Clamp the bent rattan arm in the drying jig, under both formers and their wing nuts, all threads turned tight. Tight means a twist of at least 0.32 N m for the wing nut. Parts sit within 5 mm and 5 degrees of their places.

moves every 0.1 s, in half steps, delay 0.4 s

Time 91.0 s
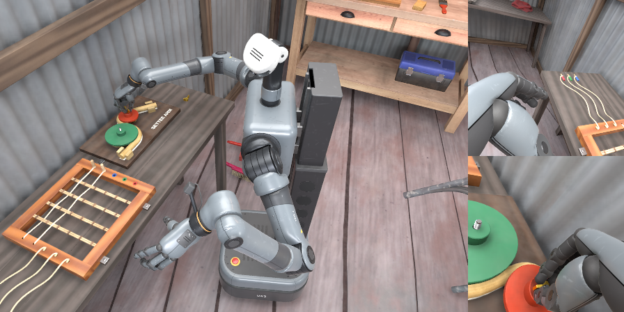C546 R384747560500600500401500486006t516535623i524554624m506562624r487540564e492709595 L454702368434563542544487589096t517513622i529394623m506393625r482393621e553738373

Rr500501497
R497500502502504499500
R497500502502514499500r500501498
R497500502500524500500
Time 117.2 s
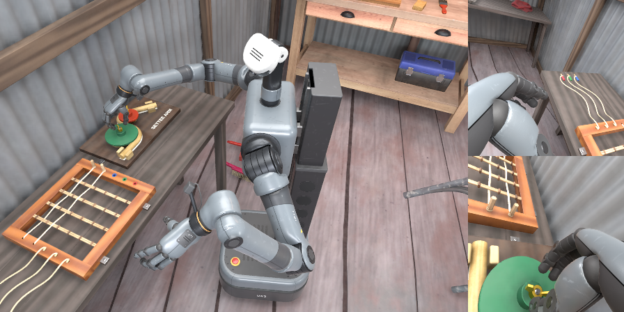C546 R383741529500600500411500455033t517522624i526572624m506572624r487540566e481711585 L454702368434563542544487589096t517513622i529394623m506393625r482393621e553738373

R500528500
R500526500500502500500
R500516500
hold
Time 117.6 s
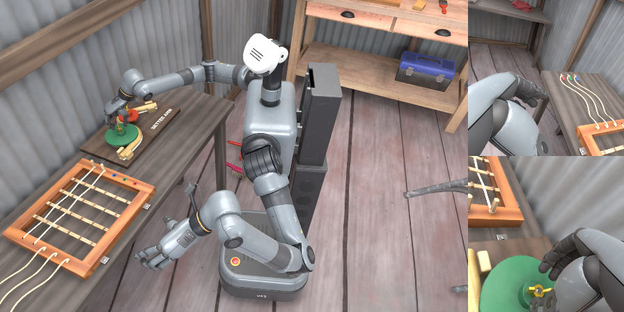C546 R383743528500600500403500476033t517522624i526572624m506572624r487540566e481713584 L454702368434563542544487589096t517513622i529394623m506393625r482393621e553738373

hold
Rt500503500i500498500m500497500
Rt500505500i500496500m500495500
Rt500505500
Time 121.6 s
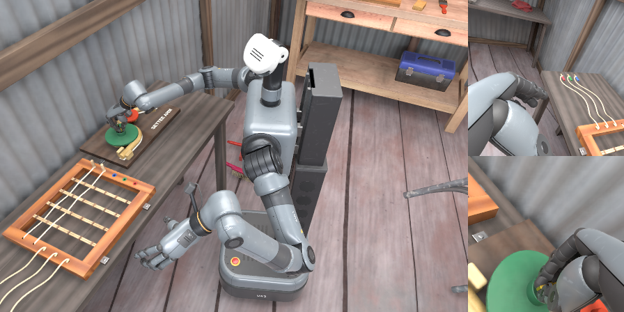C546 R383748527500600499402500518001t513538622i523546621m506565623r486542556e478718579 L454702368434563542544487589096t517513622i529394623m506393625r482393621e553738373

R495498504500524500500
R495498504t514535481m500480490
hold
Rt516536480i500496498
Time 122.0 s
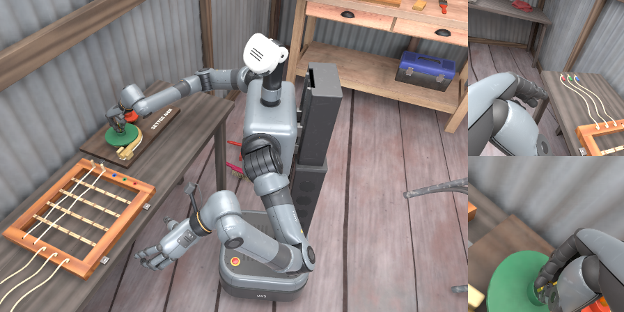C546 R383748527500600500409500541002t511537622i523546621m506565623r486542556e475718574 L454702368434563542544487589096t517513622i529394623m506393625r482393621e553738373

Rt512527488i500497499m500484493
Rt504510497i500499499m500494498
Rt499500500i500501500m500501500
Rt500499500
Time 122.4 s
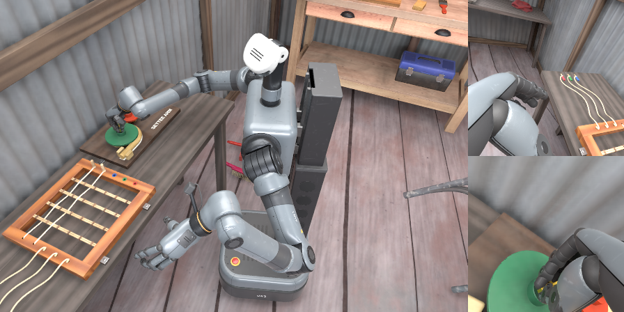C546 R382748527500600499413500549002t511537622i523546621m506565623r486542556e474718572 L454702368434563542544487589096t517513622i529394623m506393625r482393621e553738373

Rt500499499i500503500m500502500
Rt501499499i500503500m500503500
Rt502494500i501511502m500507500r500499502
Rt505488501i502520504m500513501r500499505
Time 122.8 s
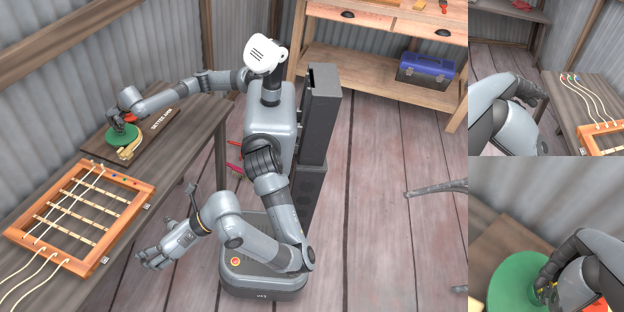C546 R382748527500600499413500549004t510535622i523546621m506566623r486542556e474718572 L454702368434563542544487589096t517513622i529394623m506393625r482393621e553738373

Rt507487501i502525504m500510501r500499505
Rt505493501i502520502m500504501r500499505
Rt503499501i501508501m500498500r500499505
R500498500i500500501m500496500r500499505
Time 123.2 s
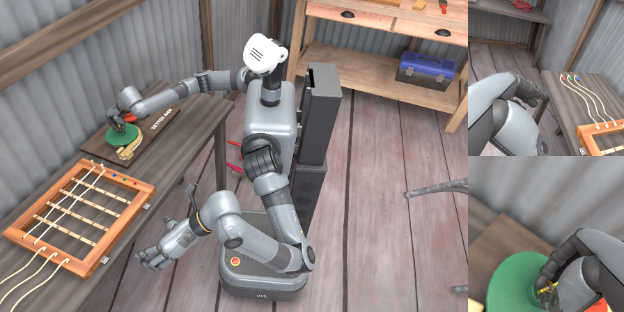C546 R382748527500600500413500550010t510532622i524548620m506569623r486542557e473718572 L454702368434563542544487589096t517513622i529394623m506393625r482393621e553738373

Rm500495500
R500498500t500501500i500498500m500495500
Rm500496500
Rm500497500
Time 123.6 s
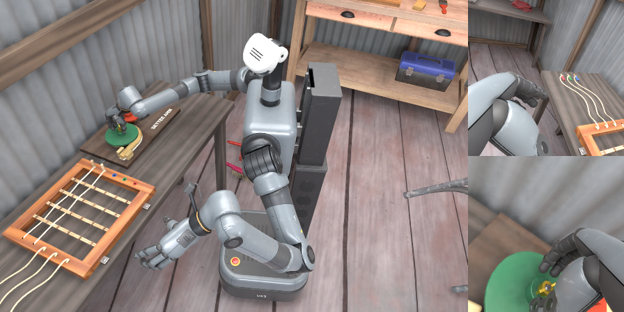C546 R382747528500600500414500550037t516521623i526573624m506578624r487541563e474718572 L454702368434563542544487589096t517513622i529394623m506393625r482393621e553738373

hold
R500498500t500497500i500503500m500503500
R500488500t500491500i501509500m500509500
R500474500t500486500i501514500m500514500
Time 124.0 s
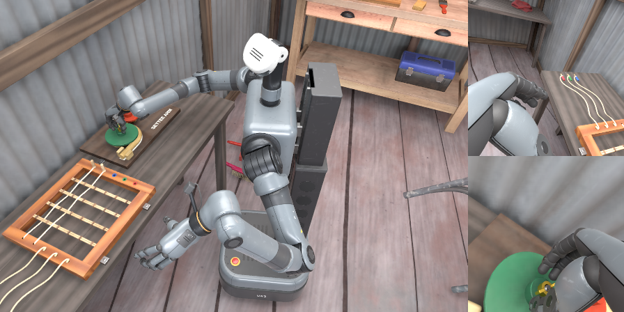C546 R382747528500600500414500550032t517523624i526570625m506572624r487540566e473718572 L454702368434563542544487589096t517513622i529394623m506393625r482393621e553738373

R502450503501498502500t500483500i502517500m500517500
R506432508502498503500t500481500i502518500m500518500
R519426526506494508500t500485500i501514500m500514500
R532430546509490516500e530478557
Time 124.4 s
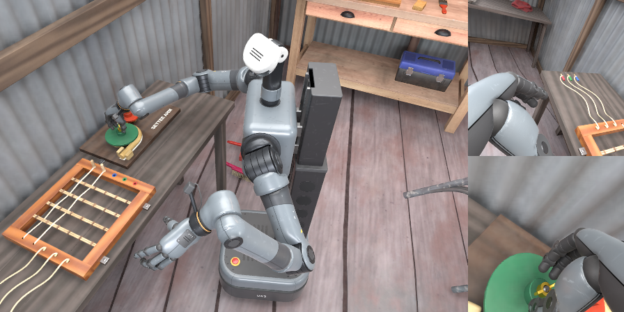C546 R382745528500600499414500550041t517518624i526575625m506576624r487540566e473717572 L454702368434563542544487589096t517513622i529394623m506393625r482393621e553738373

R542440566511488522500
R547448577512486526500
R551454579510484527500
R552454576510484527500
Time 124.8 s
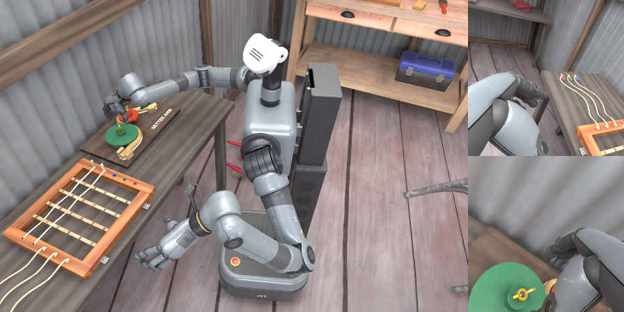C546 R384731531495600503412494547081t517498624i528596625m506596625r487540566e473713575 L454702368434563542544487589096t517513622i529394623m506393625r482393621e553738373

R546458568509486526500
R537466557508488521500e591472555
R527478540505492514500e568470537
R515486524503496508500e540480520
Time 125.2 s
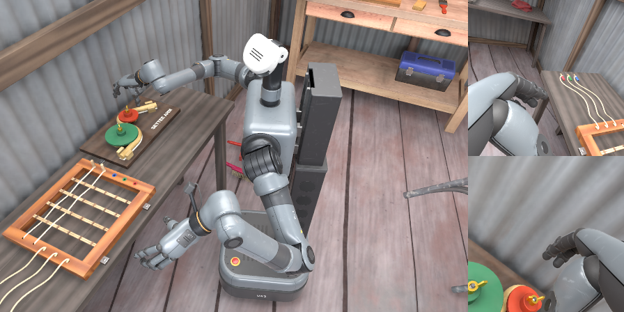C546 R394720548475596510411473536085t517496624i528597625m506597625r487540566e489711592 L454702368434563542544487589096t517513622i529394623m506393625r482393621e553738373

R506494511501498504500e518496507
Re507500502
hold
hold
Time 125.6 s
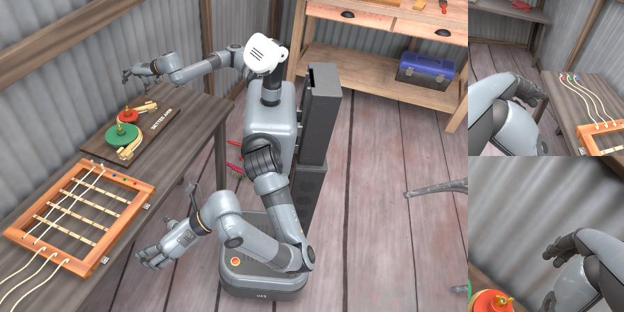C546 R402713559461591512413459527085t517496624i528597625m506597625r487540566e507705604 L454702368434563542544487589096t517513622i529394623m506393625r482393621e553738373

hold
hold
hold
hold
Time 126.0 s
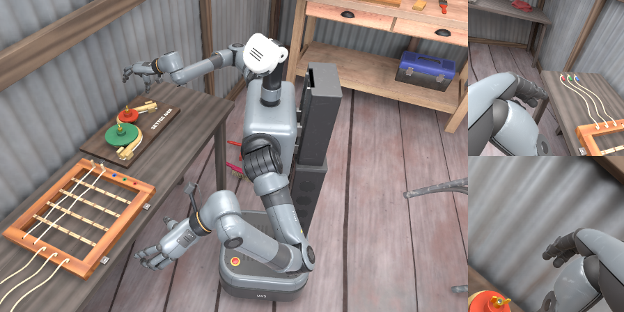C546 R402713559459590512413457526085t517496624i528597625m506597625r487540566e510705605 L454702368434563542544487589096t517513622i529394623m506393625r482393621e553738373

hold
hold
hold
hold
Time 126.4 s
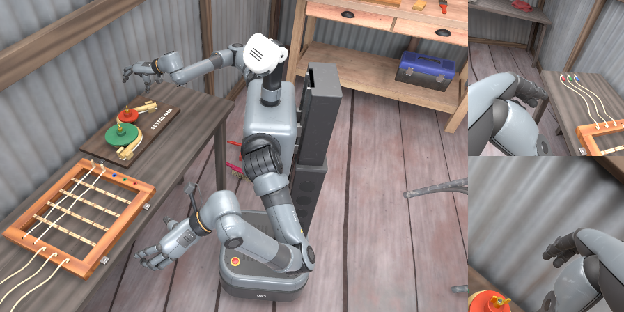C546 R402713559459591512413458526085t517496624i528597625m506597625r487540566e510705605 L454702368434563542544487589096t517513622i529394623m506393625r482393621e553738373

hold
hold
hold
hold
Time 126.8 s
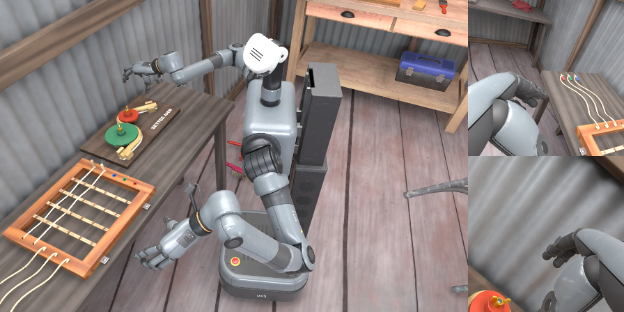C546 R402713559459591512413458526085t517496624i528597625m506597625r487540566e510705605 L454702368434563542544487589096t517513622i529394623m506393625r482393621e553738373

done
